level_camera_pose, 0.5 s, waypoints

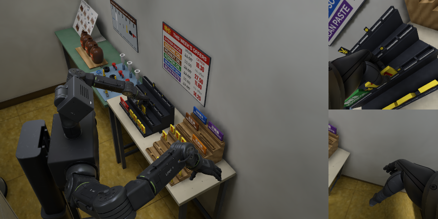R 157 938 663, 0 100 0, 98 0 19, 81, tips 13 -10 103, 18 89 104, 3 90 105, -11 90 102, -24 88 86. L -123 1235 1387, -3 100 -2, -84 -4 -54, 11, tips 12 -23 105, 13 -55 106, 6 -37 61, -8 -34 54, -18 -33 48. Base. Camera 1344, 0 67 74, 100 0 0
R539734416500600500598500519081t500500500i500500500m500500500r500500500l500500500 L469809597497600498416496446011t500500500i500500500m500500500r500500500l500500500 B500500500

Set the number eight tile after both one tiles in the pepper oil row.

L471801594497600498416496446011i500500499m500500502r500500501l500500502
